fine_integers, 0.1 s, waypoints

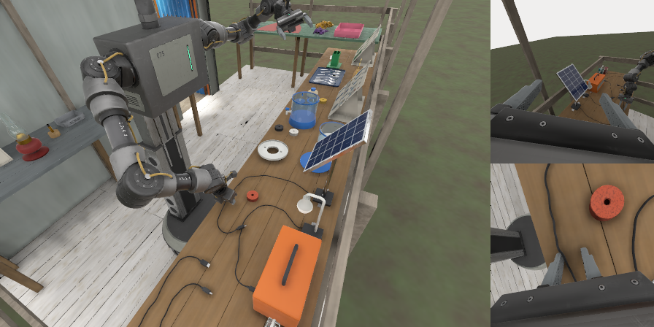R 405 -133 803, 1 36 -93, 100 -3 0, 34. L 452 432 1370, 66 -73 -19, -74 -59 -32, 110. Camera 824 -646 1635, -39 62 -68, 87 50 -4
40462,-13321,80294,-20559,-19939,-3790,3352,45202,43179,137026,18375,-12187,17632,11000

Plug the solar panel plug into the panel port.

40987,-14163,86294,-20614,-19890,-3815,3352,45186,43236,137022,18381,-12181,17636,11000
